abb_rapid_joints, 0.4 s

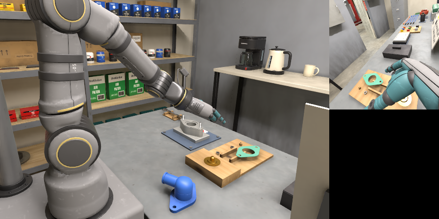R joints 13 -5 23 137 90 -28 13, 494 -4 998, 79 26 -56, 17 -96 -21, 60, tips 13 -11 103, 13 88 104, 5 37 63. Torso joints 513. Base. Camera -52 -458 1266, 58 74 -34, 79 -61 2
MoveAbsJ [12.7,-5.4,22.9,136.9,90.2,-28.3,13.2], vmax, fine, tool0;
g_MoveTo 60.0;
Set_thumb [12.7,-10.6,103.2];
Set_index [12.8,87.5,104.3];
Set_middle [5.2,36.6,62.6];
Set_torso [512.9];
Set_base [0.0,0.0,0.0];

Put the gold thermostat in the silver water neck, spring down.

MoveAbsJ [-4.9,7.8,14.4,134.4,99.8,-53.6,18.6], vmax, fine, tool0;
Set_thumb [12.6,-10.2,103.3];
Set_index [12.7,89.0,104.2];
Set_middle [5.5,36.2,62.8];
